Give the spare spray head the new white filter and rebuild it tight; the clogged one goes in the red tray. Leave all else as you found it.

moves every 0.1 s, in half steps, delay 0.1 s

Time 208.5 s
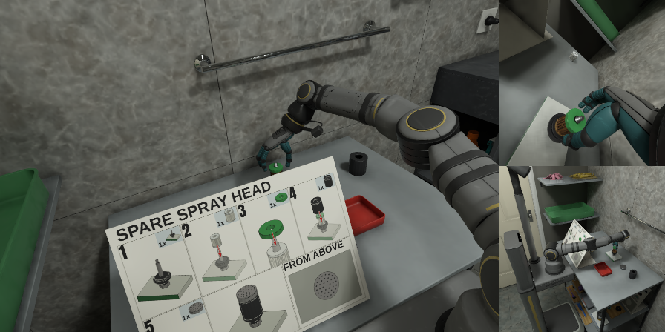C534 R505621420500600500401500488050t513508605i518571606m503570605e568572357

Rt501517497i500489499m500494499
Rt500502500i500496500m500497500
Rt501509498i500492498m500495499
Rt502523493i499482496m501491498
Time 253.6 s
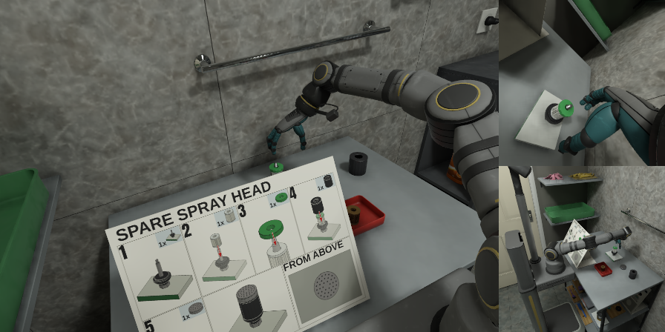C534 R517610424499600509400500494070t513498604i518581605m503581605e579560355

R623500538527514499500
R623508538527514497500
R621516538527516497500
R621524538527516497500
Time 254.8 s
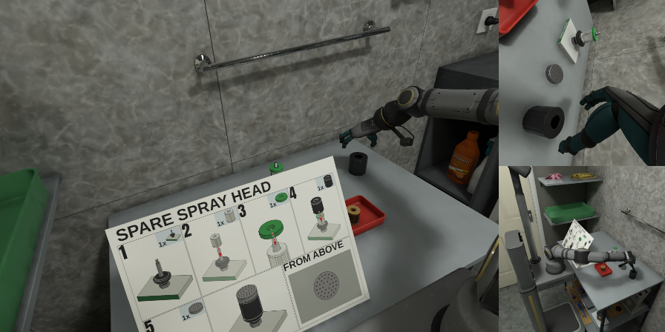C534 R570624442510586550402500520070t513498604i518581605m503581605e611564342

R502518500
hold
hold
hold
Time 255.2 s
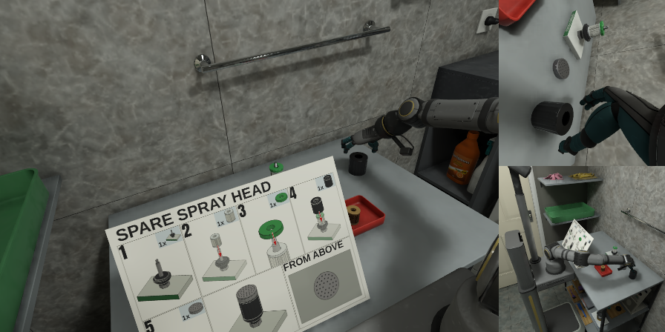C534 R571628442511584553402500522070t513498604i518581605m503581605e612566342

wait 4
R498498502
hold
hold
hold
R500518500
R498536500
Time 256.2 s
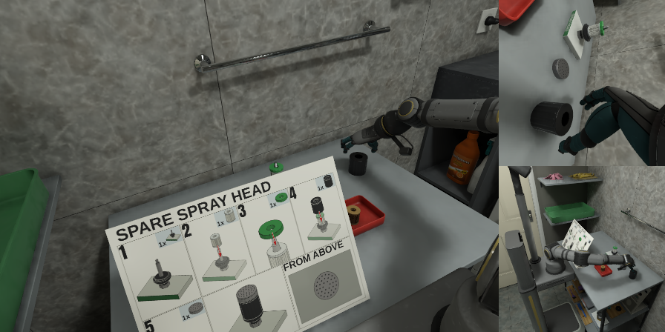C534 R571628442511584553402500522070t513498604i518581605m503581605e612566342

R498548502
R498544502
R500532500
hold
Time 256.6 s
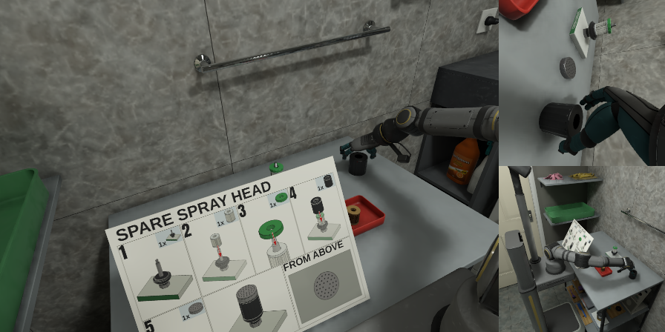C534 R571635442511584553402500522070t513498604i518581605m503581605e612570343

R500506500
hold
hold
hold
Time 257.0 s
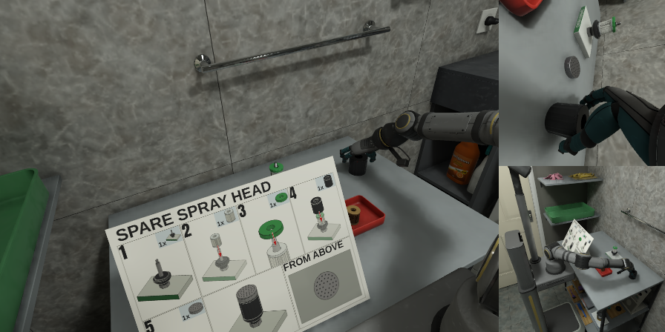C534 R571637442511584553402500522070t513498604i518581605m503581605e612571343

R502498498t500503500i499497500m500497500
Rt500509500i499492500m500491500
R502498498t500512500i500488500m500488500
Rt500505500i500497500m500498500
Rt501519498i500488499m500494499
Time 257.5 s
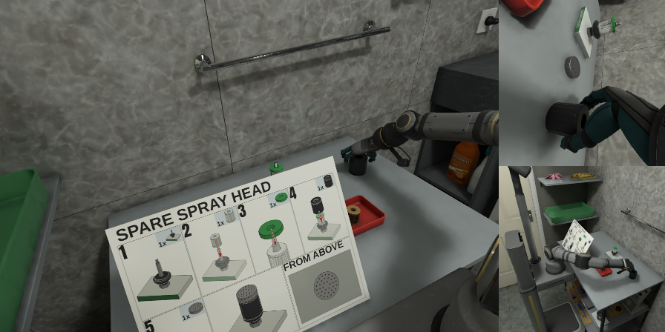C534 R571637442511584553402500522056t513505605i518573605m503573605e612571343

Rt502534493i499479497m500490498
R500500500t504543486i499470494m500484497
R500496500t504540487i499471494
R500478500500498500500i499471493m501484497
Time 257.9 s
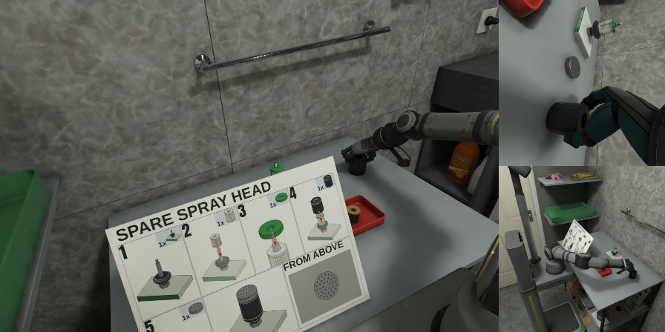C534 R571637442511584553402500522048t513511604i518571605m503571605e612571343

R498458498500496500500t503534490i500475495m501487498
R491438496500492500500t502527493i500480497m501490498e504478489
R483426493500490500500t500519497i500486499m501493499
R469422490500486500500t500514498i499489499m500495499
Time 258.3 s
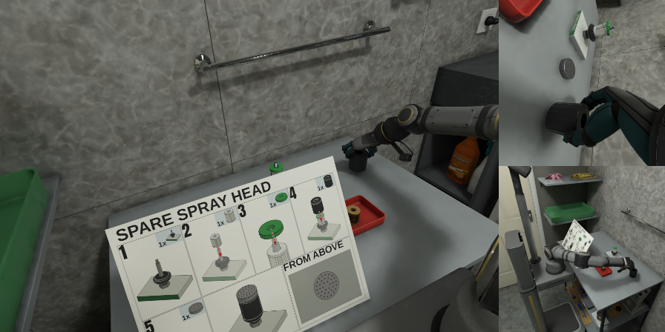C534 R571632442510584553402500520048t513510605i518571605m503570605e612568342

R456422485500486500500t500511499i499492500m500496500
R437424478500484500500t500508499i499494500m500497500
R422428471500482500500
R407434466500480500500t501513499i500491499m500495499
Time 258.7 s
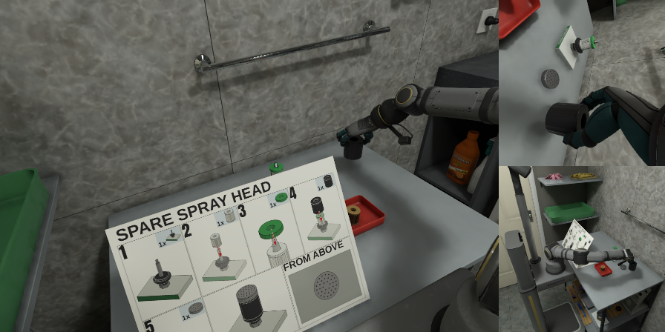C534 R564618439506584554401500511049t513509604i518571606m503570605e611562341

R397442462500478500500t501522497i500485498m501492499
R388452460500478500500t502532493i499478497m501489498
R386460459500478500500i499479497
R382468459500480500500t502530493i499480497m500490498
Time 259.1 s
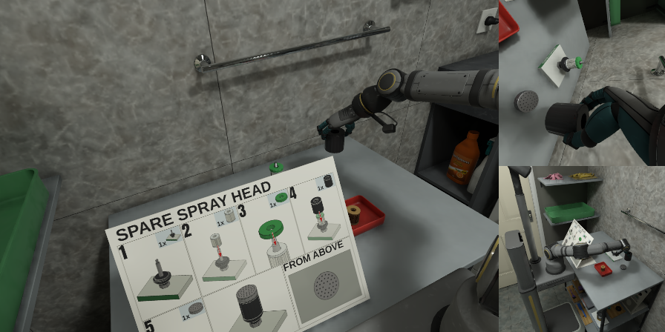C534 R547608433500584555400500499048t512509604i518570605m504570605e607555341

R380474456498480500500t503528494i499482497m500491498
R380482456498480500500t503525495i499484497m500492498
R382488457500478502500t502521497i499486498m500493499
R392496460500480502500t501518498i500488499m500494499e459504523
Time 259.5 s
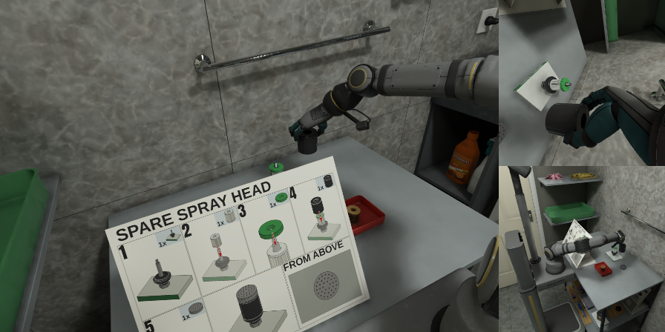C534 R526603426493584554401501487048t513509605i518570605m503569605e599551344

R405500465500482502500t501515498i500490499m500496499e461506521
R432510474500488500500t501513499i500492500e470508517
R458514484500492500500m501496500
R481514492t501518498i499488499m501494500
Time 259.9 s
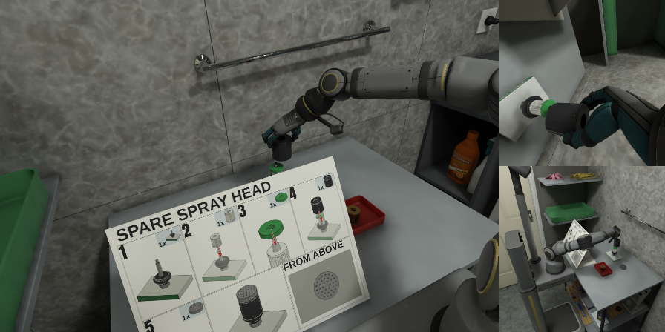C534 R508603420487584552403500476049t513509605i518570605m503570605e592551347

R493508497t501525496i499483498m501492499
Rt502529494i499480497m500490498
Ri499481497
Rt502527494i499482497m500491498
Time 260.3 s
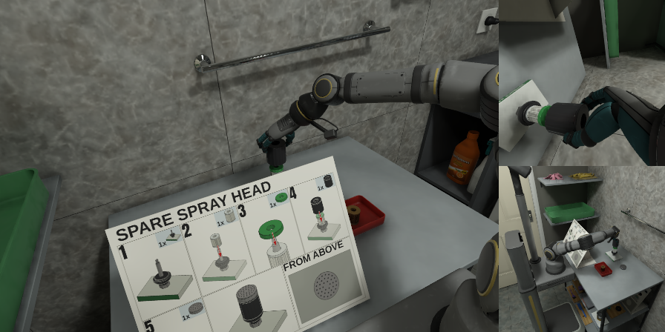C534 R506605419486584552403500475048t513509605i518570606m503570605e591552348

Rt502526495i500483497
Rt501524496i500484498m501492499
Rt501522496i500486498m501493499
Rt501519497i499488499m500494499
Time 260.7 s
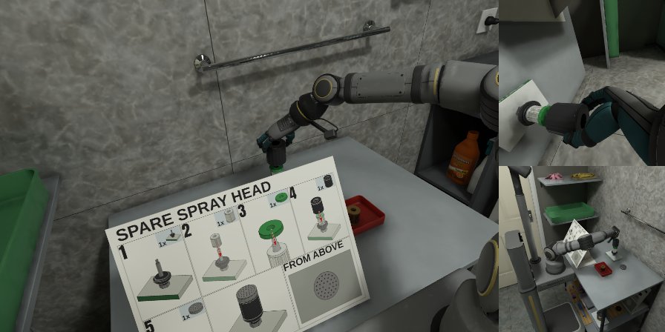C534 R506605419486584552403500475048t513509605i518570605m503569605e591552348

Rt501516498i499489499m500495499
R502500500t501515498i499490499
hold
Rt501518498i500488499
Rt501521497i500486499m500493499
